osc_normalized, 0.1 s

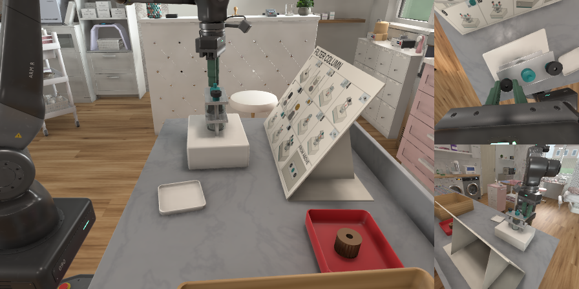R 516 281 195, 0 0 -100, -20 -98 0, 25. Base. Camera 547 -520 413, -3 88 -47, 100 2 -2

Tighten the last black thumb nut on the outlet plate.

[0.000, 0.000, 0.000, -0.003, -0.007, -0.323, 1.00, 0.000, 0.000, 0.000]
